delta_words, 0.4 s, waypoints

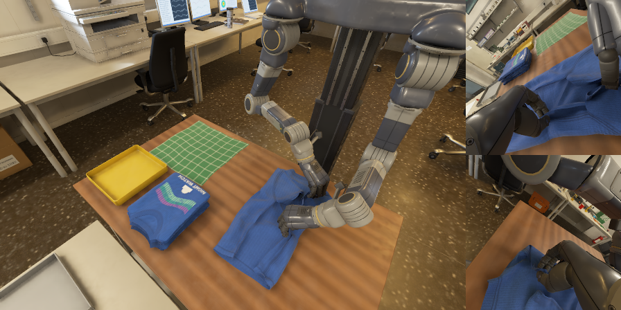R 307 671 534, 3 100 -4, 62 -5 -79, 1, tips 16 41 123, 21 58 125, 4 56 124, -12 53 121, -28 55 109. L 196 680 390, -5 100 3, 91 6 -41, 1, tips 16 -42 122, 21 -58 125, 5 -57 125, -13 -53 122, -28 -55 109. Base. Camera 1514, 1 68 73, 100 -1 0

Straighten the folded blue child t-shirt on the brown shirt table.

R up 2 near 1 tipaway 0 close 1t501508497i500494498m500499499r500500500l500500500 L left 1 up 1 tipaway 0 close 1t501492497i500507498m500503499r500500499l500500500 B500500500
